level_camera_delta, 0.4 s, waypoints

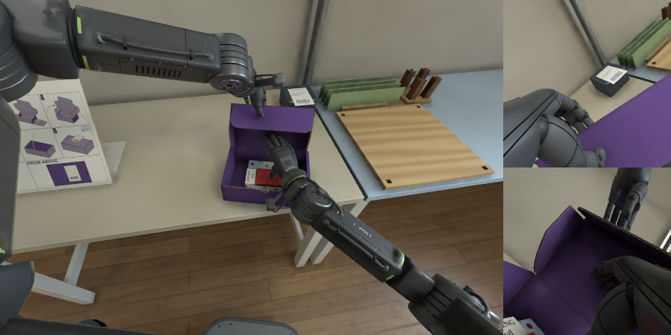R 46 463 422, -31 65 70, -19 -76 62, 81, tips 12 -22 97, 18 95 101, 3 96 102, -10 98 98, -24 91 84. L 24 332 462, 22 97 4, -11 7 -99, 28, tips 14 -22 103, 18 -62 105, 4 -63 105, -10 -66 102, -23 -64 92. Base. Head 5 50. Camera 1378, 0 77 64, 100 0 0

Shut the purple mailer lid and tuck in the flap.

R497489476501500500496t500512506i500481504m500481503r500480504l500489506 L500502501500500500498t499502500i500504499m500503500r500500500l500505500 B500500500
